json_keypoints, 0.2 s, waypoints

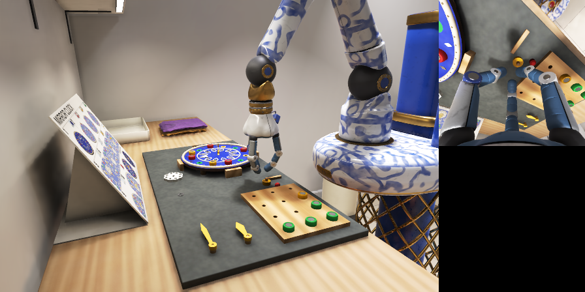R 406 0 888, 0 1 -100, -9 100 0, 19, tips 0 -19 146, 15 8 146, -14 9 146. Base. Camera 741 656 1176, -30 -91 -29, -94 33 -4
{"arm": {"points": [405.2, -0.9, 1008.3, 407.5, -19.5, 888.2, 404.0, 19.0, 888.4], "thumb": [0.0, -18.9, 146.0], "index": [14.9, 7.7, 145.9], "middle": [-13.8, 8.6, 146.1]}, "base": [0.0, 0.0, 0.000]}

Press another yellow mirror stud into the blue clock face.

{"arm": {"points": [406.1, -1.3, 1010.7, 409.1, -28.4, 890.5, 404.0, 27.0, 890.8], "thumb": [0.0, -25.0, 146.0], "index": [22.3, 12.0, 146.1], "middle": [-21.6, 13.4, 146.4]}, "base": [0.4, 0.3, 0.000]}
